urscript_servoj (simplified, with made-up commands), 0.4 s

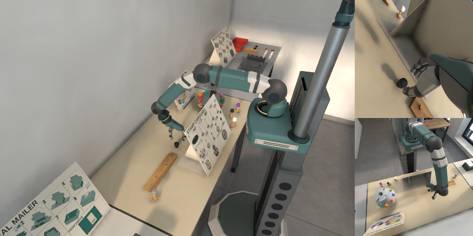R joints 2 77 65 75 171, 532 -28 70, -1 10 -100, -100 -9 0, 47, tips 15 16 125, 24 78 126, 7 78 126. Torso joints 796. Base. Camera 232 1128 1139, 20 -77 -61, -97 -26 1
servoj([0.0394, 1.3510, 1.1348, 1.3047, 2.9774])
rq_move(130)
set_thumb([0.015, 0.016, 0.125])
set_index([0.024, 0.078, 0.126])
set_middle([0.007, 0.078, 0.126])
set_torso([0.796])
set_base([0.000, 0.000, 0.0000])

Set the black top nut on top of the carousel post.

servoj([0.0420, 1.3722, 1.1137, 1.3047, 2.9753])
set_thumb([0.016, 0.016, 0.125])
set_index([0.023, 0.078, 0.126])
set_base([0.000, 0.000, -0.0004])
